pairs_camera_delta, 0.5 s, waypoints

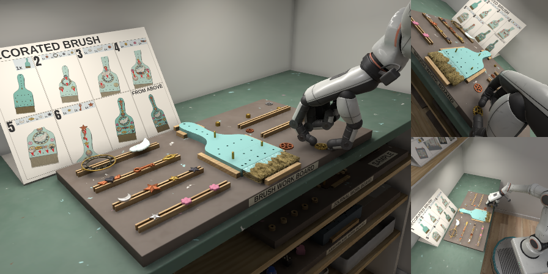R 261 23 845, 2 90 43, -85 -21 48, 8, tips 24 45 154, 25 87 156, 9 62 92, -14 59 82, -30 59 74. Base. Camera 1205, -4 -91 -41

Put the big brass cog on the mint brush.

position x=-67 y=-22 z=-12 grip=-8 thumb thumb_x=+1 thumb_y=+11 thumb_z=-4 index index_x=+1 index_y=-9 index_z=-4 middle middle_x=+0 middle_y=+2 middle_z=-3 ring ring_x=+0 ring_y=+2 ring_z=-3 little little_x=+0 little_y=+0 little_z=-1 | base forward=+0 left=+0 turn_left=+0.0
